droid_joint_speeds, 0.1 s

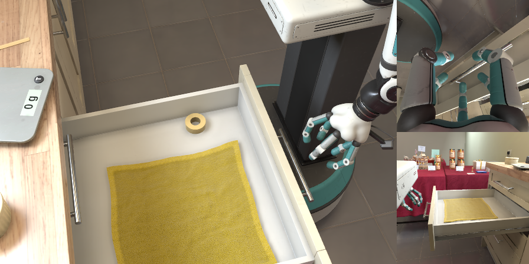R joints -101 46 123 126 -31 -21, 95 383 76, 44 -5 -90, 89 -11 44, 69, tips 0 -42 147, 41 -13 147, 25 34 147, -25 34 147, -41 -13 147. Torso joints 681. Camera 546 929 1044, -14 -57 -81, -97 26 -2

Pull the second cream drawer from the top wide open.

[0.02, -0.10, 0.07, 0.11, 0.12, -0.11, 0.56, 0.000, 0.000, 0.000, 0.000, 0.000, 0.000, 0.000, 0.000, 0.000, 0.000, 0.000, 0.000, 0.000, 0.000, 0.000, 0.001]
